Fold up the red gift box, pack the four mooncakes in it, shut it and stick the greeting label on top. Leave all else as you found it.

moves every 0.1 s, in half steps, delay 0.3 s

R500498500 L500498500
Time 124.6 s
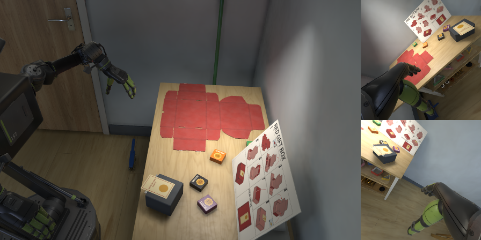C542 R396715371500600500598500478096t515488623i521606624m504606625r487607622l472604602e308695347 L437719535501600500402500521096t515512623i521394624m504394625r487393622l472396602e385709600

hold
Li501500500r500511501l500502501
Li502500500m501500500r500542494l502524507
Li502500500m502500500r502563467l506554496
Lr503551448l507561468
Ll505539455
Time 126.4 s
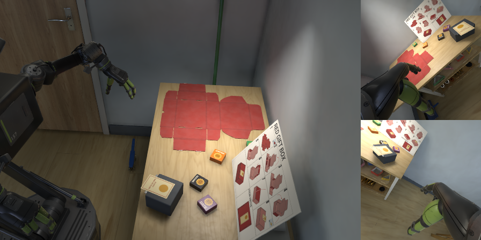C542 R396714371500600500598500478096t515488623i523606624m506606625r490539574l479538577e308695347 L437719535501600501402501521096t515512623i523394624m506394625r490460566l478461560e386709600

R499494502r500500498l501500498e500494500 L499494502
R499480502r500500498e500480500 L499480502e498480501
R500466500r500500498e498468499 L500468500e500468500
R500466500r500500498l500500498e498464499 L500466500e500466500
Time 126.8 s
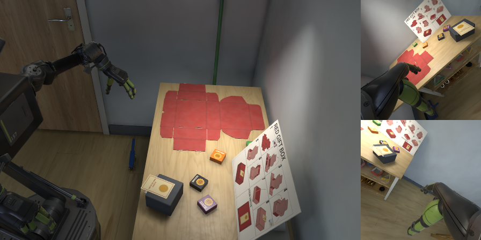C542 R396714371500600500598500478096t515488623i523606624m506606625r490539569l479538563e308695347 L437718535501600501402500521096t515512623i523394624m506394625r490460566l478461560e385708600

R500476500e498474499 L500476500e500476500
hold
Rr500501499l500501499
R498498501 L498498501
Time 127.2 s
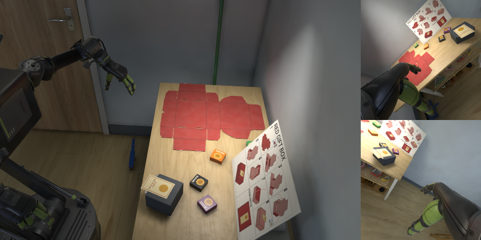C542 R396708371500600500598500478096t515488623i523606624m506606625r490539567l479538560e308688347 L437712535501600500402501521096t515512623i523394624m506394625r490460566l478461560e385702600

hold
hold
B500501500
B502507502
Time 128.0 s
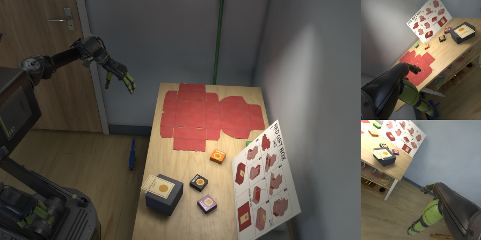C542 R396708372501600500598499479096t515488623i523606624m506606625r490540566l479539559e308688349 L437711536501600501402501520096t515512623i523394624m506394625r490460566l478461560e386702601

B511551512
B512557514
B513561515
B514564516
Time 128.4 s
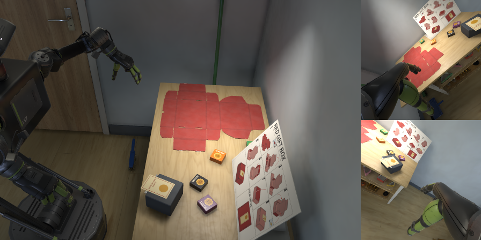C542 R407708391500600500598499482096t515488623i523606624m506606625r490540566l479539559e319689362 L443712556501600501402501517096t515512623i523394624m506394625r490460566l478461560e388702617

B514564516
B514564516
B513562516
B512559515
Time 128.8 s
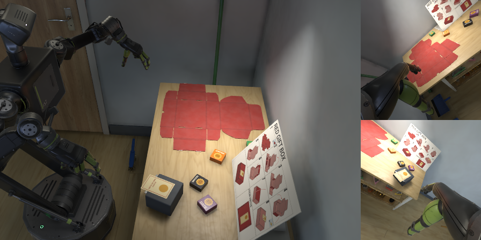C542 R425708425500600500599500487096t515488623i523606624m506606625r490540566l479539559e339688393 L451712591500600501401500512096t515512623i523394624m506394625r490460566l478461560e395702652

B512554513
B511547511
B509539510
B507531508
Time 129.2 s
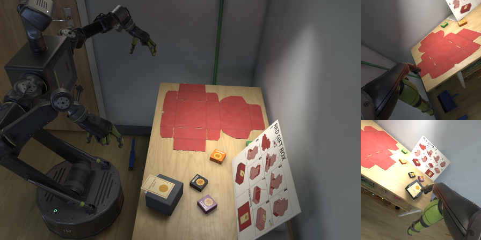C542 R436708451500600500600500491096t515488623i523606624m506606625r490540566l479539559e350688413 L456712618500600500400500508096t515512623i523394624m506394625r490460566l478461560e397702673

B505522506
B503512503
hold
hold
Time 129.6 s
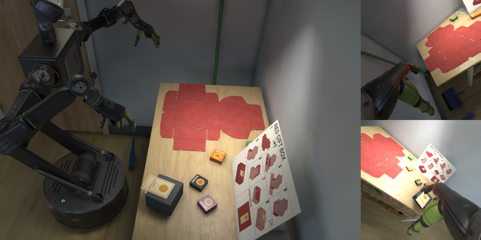C542 R444707469500600499600500493096t515488623i523606624m506606625r490540566l479539559e360688431 L459712637500600500400500506096t515512623i523394624m506394625r490460566l478461560e399702692

hold
hold
hold
hold
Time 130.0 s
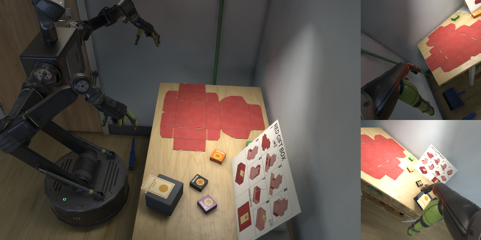C542 R445708470500600500600500494096t515488623i523606624m506606625r490540566l479539559e361688434 L460712638501600501400501505096t515512623i523394624m506394625r490460566l478461560e399702695

hold
hold
hold
hold
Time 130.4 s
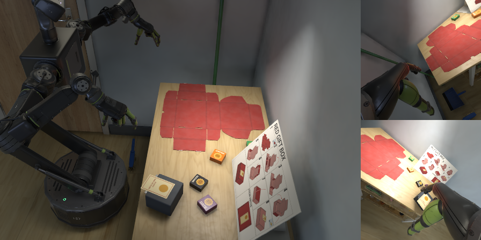C542 R445708471500600500600500494096t515488623i523606624m506606625r490540566l479539559e362688434 L460712639501600501400500505096t515512623i523394624m506394625r490460566l478461560e399702695

R501502504502500501500
R501510511507500504500
R503518518512498510500
R504526524515498513500
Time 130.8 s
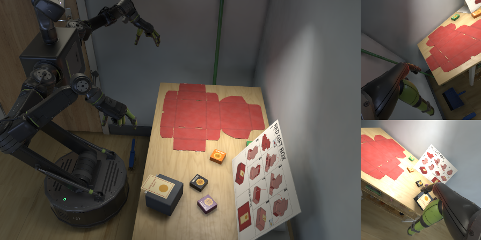C542 R445708471500600500600500494096t515488623i523606624m506606625r490540566l479539559e362688434 L460712639501600501400500505096t515512623i523394624m506394625r490460566l478461560e399702695

R506534531521498514500
R506542539526500518500
R502548546531500523500
R500554552536500527500
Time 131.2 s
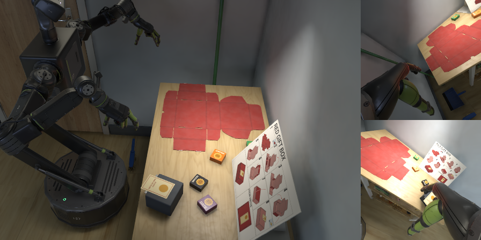C542 R446713475493599510600508495096t515488623i523606624m506606625r490540566l479539559e364690434 L460712639501600501400501505096t515512623i523394624m506394625r490460566l478461560e399702695

R498558560539502530500e533538507
R494560565542506535500e533548507
R491562570547508540500e529550508
R495560577554512544500e528556512
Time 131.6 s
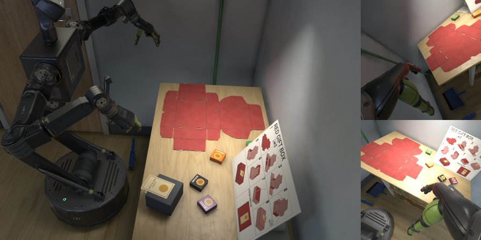C542 R446725489473589537596529500096t515488623i523606624m506606625r490540566l479539559e372696434 L460712639501600501400501505096t515512623i523394624m506394625r490460566l478461560e399702695

R508548590564522547500e533574522
R541518599571536543500e534582528
R584474594576552534500e538580536
R617432579580562527500e541574540
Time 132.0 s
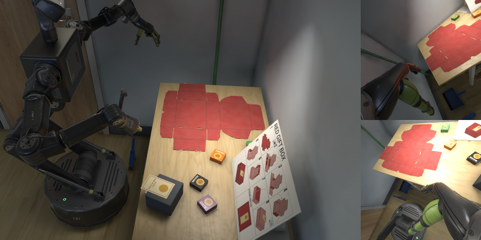C542 R444736505455559567584554509096t515488623i523606624m506606625r490540566l479539559e377705436 L460712639501600501400500505096t515512623i523394624m506394625r490460566l478461560e399702695

R632404554582564525500e541568545
R636390528588562529500e544564552
R635386500597560533500e542562557
R628396474604556537500e540560563
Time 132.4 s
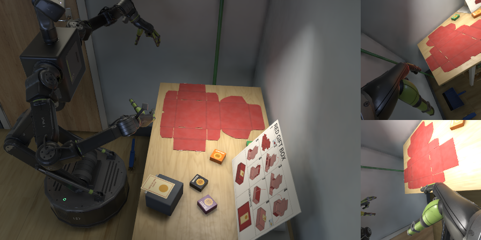C542 R466726525481499598573566515096t515488623i523606624m506606625r490540566l479539559e385723444 L460712639500600501400500505096t515512623i523394624m506394625r490460566l478461560e399702695

R620414450609548541500e541556570
R613438432617542543500e539552575
R602468418622538545500e538548581
R591502413624532545500e534544586
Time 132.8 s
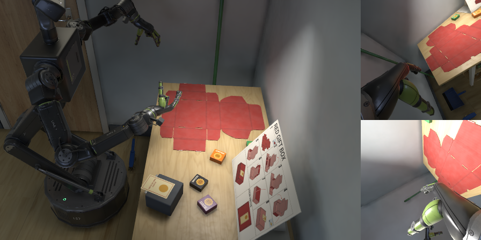C542 R497701523528434570565567536096t515488623i523606624m506606625r490540566l479539559e395737456 L460712639500600501400500505096t515512623i523394624m506394625r490460566l478461560e399702695

R577536418627528544500e531538590
R564568429628528540500e528532593
R550600448626526539500e525526594
R535618470627526538500e525516590
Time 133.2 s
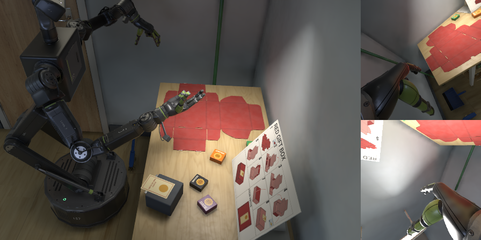C542 R522699500565428475561530574096t515488623i523606624m506606625r490540566l479539559e405750479 L460712639500600501400500505096t515512623i523394624m506394625r490460566l478461560e399702695

R528624495623524536500e529502575
R526616518616522537500e539484553
R522594531604518537500e546468528
R517568534586514534500e546458507
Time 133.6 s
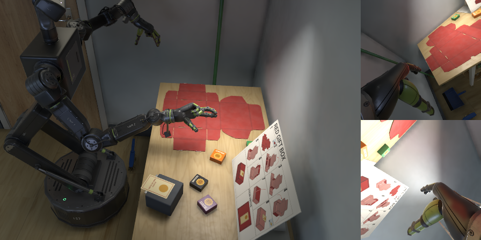C542 R531724491568490428571484569096t515488623i523606624m506606625r490540566l479539559e409754494 L460712639500600501400500505096t515512623i523394624m506394625r490460566l478461560e399702695

R512548532572512533500e543454493
R505536528562512532500e541454489
R496528528555512532500e536456489
R491522526550512531500e532460490
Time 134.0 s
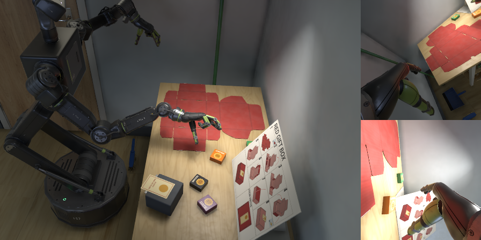C542 R536747499550564442587465535096t515488623i523606624m506606625r490540566l479539559e420746501 L460712639500600501400500505096t515512623i523394624m506394625r490460566l478461560e399702695

R487516525544514529500e529460492
R483510522539514530500e527460491
R482504520534514526500e523464492
R481500515530514525500e519466493
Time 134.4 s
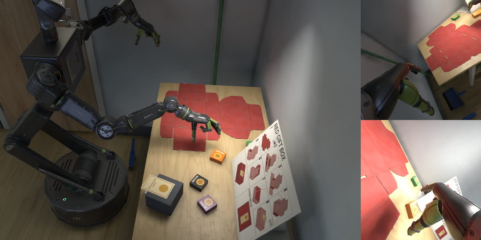C542 R534754505530589465595475516096t515488623i523606624m506606625r490540566l479539559e425739499 L460712639500600501400500505096t515512623i523394624m506394625r490460566l478461560e399702695

R482496514527512522500e516470496
R482496512522510519500e513476497
R483496510517508515500e511480497
R486494506513506514500e509482498
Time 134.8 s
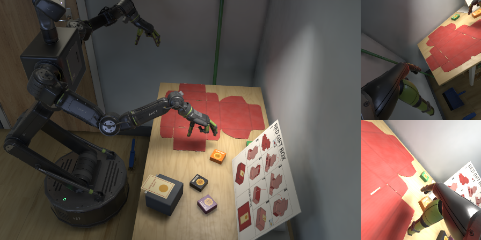C542 R530756510508599487600492501096t515488623i523606624m506606625r490540566l479539559e430731497 L460712639500600500400500505096t515512623i523394624m506394625r490460566l478461560e399702695

R491492504510504509500e508486500
R493496502505504505500e504492499
R496496499501502502500
hold
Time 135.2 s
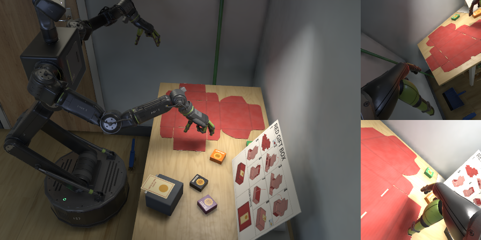C542 R526755513496600498600503495096t515488623i523606624m506606625r490540566l479539559e432727496 L460712639500600501400500505096t515512623i523394624m506394625r490460566l478461560e399702695

hold
hold
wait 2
R496498499
hold
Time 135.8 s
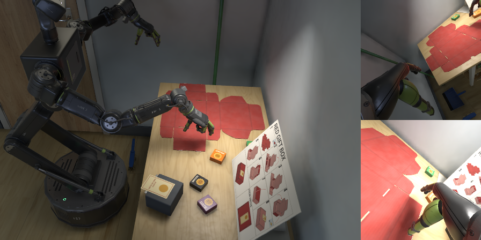C542 R526755513495600500600505494096t515488623i523606624m506606625r490540566l479539559e433726496 L460712639500600500400500505096t515512623i523394624m506394625r490460566l478461560e399702695

R497496497
hold
hold
hold
L501496498
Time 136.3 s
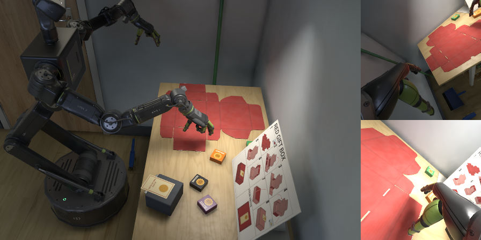C542 R526755513495600500600505494096t515488623i523606624m506606625r490540566l479539559e433726496 L460712639500600500400500505096t515512623i523394624m506394625r490460566l478461560e399702695

L509496498499500498500
L523492498497500497500
L540490499493500496500
L557488497491498493500
L569488499490498491500e541524474
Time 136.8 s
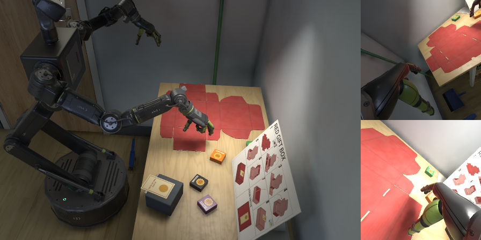C542 R526755513495600500600505494096t515488623i523606624m506606625r490540566l479539559e433726495 L461712639501600500400501505096t515512623i523394624m506394625r490460566l478461560e399702695

L581490500490498491500e544532471
L591498501490498491500e547528465
L599504501490496491500e551530458
L604514500491494493500e556532449
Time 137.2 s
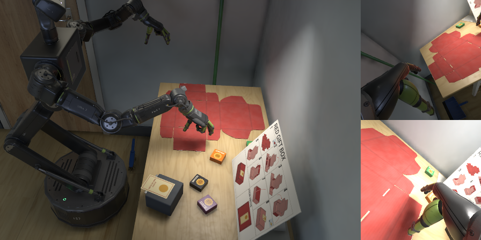C542 R526755513495600500600505494096t515488623i523606624m506606625r490540566l479539559e433726495 L478709639507599492400507504096t515512623i523394624m506394625r490460566l478461560e408708690

L604526498493496494500e555534443
L604540494497496497500e555530438
L596554490500496500500e552528434
L588564483503496503500e549526431
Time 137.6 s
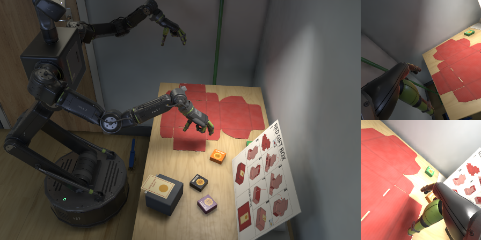C542 R526755513495600500600505494096t515488623i523606624m506606625r490540566l479539559e432726495 L498712639510598485401511501096t515512623i523394624m506394625r490460566l478461560e417712682

L577572478507498504500e543526427
L564578470509500507500e539522426
L551580466510502507500e532518430
L539578465512504508500e527514435
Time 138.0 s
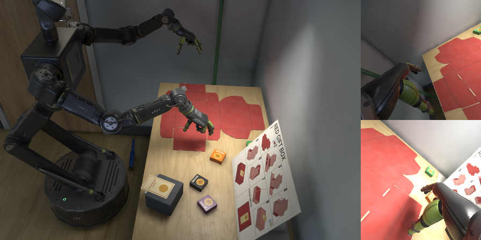C542 R526755513495600500600505494096t515488623i523606624m506606625r490540566l479539559e432726495 L519725637508599485400508499096t515512623i523394624m506394625r490460566l478461560e428718668

L529572464512506508500e523510440
L520564466512506508500e520508445
L511554470510506507500e515506454
L505540474507504504500e512504464
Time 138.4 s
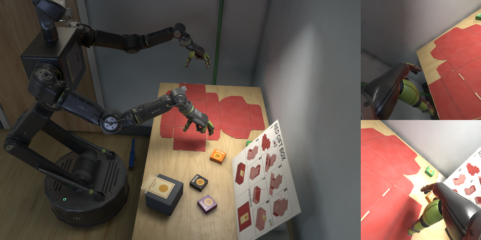C542 R526755513495600500600505494096t515488623i523606624m506606625r490540566l479539559e432726495 L530743631501600493400501502096t515512623i523394624m506394625r490460566l478461560e436722653

L503526482505502504500e505500474
L498512491e504500485
hold
hold
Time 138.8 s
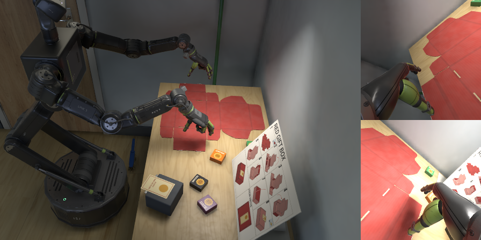C542 R526755513495600500600505494096t515488623i523606624m506606625r490540566l479539559e432726495 L533755624495600500400495506096t515512623i523394624m506394625r490460566l478461560e439724642

L498498499
hold
R498506499 L496504499500502500500
R496526499 L494524498
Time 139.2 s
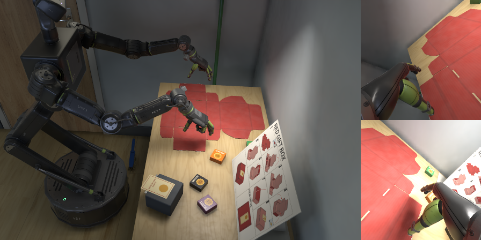C542 R526755513495600500600505494096t515488623i523606624m506606625r490540566l479539559e432726495 L533755624495600500400495505096t515512623i523394624m506394625r490460566l478461560e439724642

R494546498 L494544498
R494556498502500499500 L497554497
R494556498 L497554497501500498500
R495544496 L495542496
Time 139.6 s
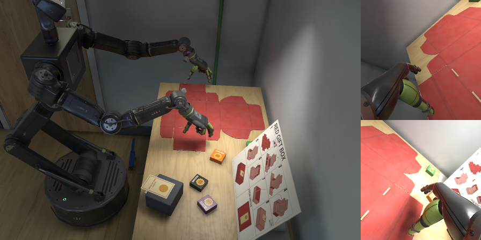C542 R526759513495600500600505494096t515488623i523606624m506606625r490540566l479539559e432727495 L532759624494600500400494506096t515512623i523394624m506394625r490460566l478461560e438725642

R496530499 L494530498
R498522499 L498520499
R498518499 L498518499
R496516499 L498514499
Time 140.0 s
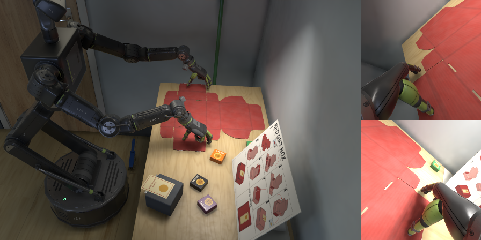C542 R525770512495600501600505494096t515488623i523606624m506606625r490540566l479539559e429732496 L532770624495600500400495506096t515512623i523394624m506394625r490460566l478461560e436730641

R496518501 L498510499
R496518499 L498510499
Rm501502501
hold
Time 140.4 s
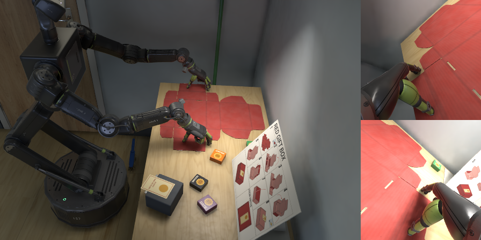C542 R526772512498600501600502494096t515488623i523606624m506605625r490540566l479539559e429733496 L532773624496600500400496506096t515512623i523394624m506394625r490460566l478461560e436731640

Rm501503501 L498508499501500504500m501499501
Rm501504501
hold
R492514500m501505501 L494508500
R482510499 L485506500m501498500
